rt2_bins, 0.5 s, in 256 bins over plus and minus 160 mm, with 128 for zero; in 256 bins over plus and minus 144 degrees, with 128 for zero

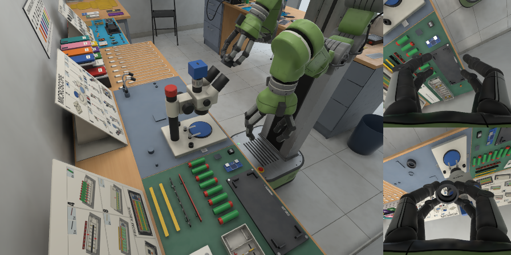R 477 58 291, 55 -1 -84, 25 96 15, 25, tips 19 -20 146, 18 21 145, -18 20 145, -18 -20 146. L 527 343 200, -1 0 -100, -86 50 1, 59, tips 18 38 147, 18 -37 147, -18 -38 147, -18 38 147. Base. Camera 892 616 614, -31 -65 -70, -90 43 0

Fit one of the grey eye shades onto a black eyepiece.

0 148 178 135 119 120 138 235 128 128 128 128 128 128 128 128 128 128 128 128 128 128 128 128 128 128 136 128 128 128 128 128 128 128 128 128 128 128 128 128 128 128
